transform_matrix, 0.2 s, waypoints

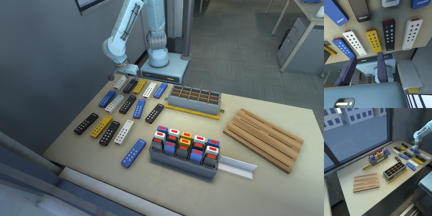R 434 -38 130, -21 1 -98, -3 -100 0, 50. Base. Camera 999 392 624, -61 -26 -75, -33 94 -5
matrix: 0.978 -0.025 -0.209 0.434 -0.025 -1.000 0.005 -0.038 -0.209 0.000 -0.978 0.130; gripper: 0.050
base: 0.000 0.000 0.000

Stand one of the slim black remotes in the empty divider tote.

matrix: 0.978 -0.025 -0.209 0.435 -0.025 -1.000 0.004 -0.037 -0.209 0.001 -0.978 0.129
base: 0.000 -0.073 0.000
